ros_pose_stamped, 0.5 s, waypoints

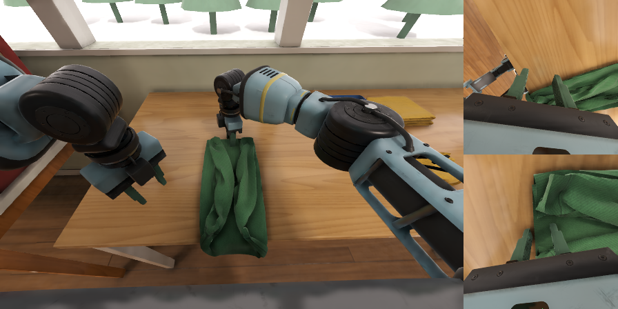R 640 -8 14, 0 0 -100, -97 -24 0, 34. L 385 173 113, 0 0 -100, 82 -57 0, 45. Base. Head -1 50. Camera 216 -2 424, 65 -2 -76, -2 -100 0
right_pose: {position: {x: 0.6398, y: -0.0082, z: 0.0143}, orientation: {x: -0.788, y: 0.615, z: 0.001, w: 0.000}}
right_gripper: {position: 0.0336}
left_pose: {position: {x: 0.3845, y: 0.1732, z: 0.1132}, orientation: {x: 0.886, y: 0.464, z: -0.001, w: 0.002}}
left_gripper: {position: 0.0446}
base: {forward: 0.0000, left: 0.0000, turn_left: 0.000}
head: {pan: -0.024, tilt: 0.866}

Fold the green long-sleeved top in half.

right_pose: {position: {x: 0.6403, y: -0.0083, z: 0.0111}, orientation: {x: -0.788, y: 0.615, z: 0.002, w: 0.001}}
right_gripper: {position: 0.0141}
left_pose: {position: {x: 0.3848, y: 0.1732, z: 0.1130}, orientation: {x: 0.886, y: 0.464, z: -0.001, w: 0.002}}
base: {forward: 0.0000, left: -0.0001, turn_left: 0.000}
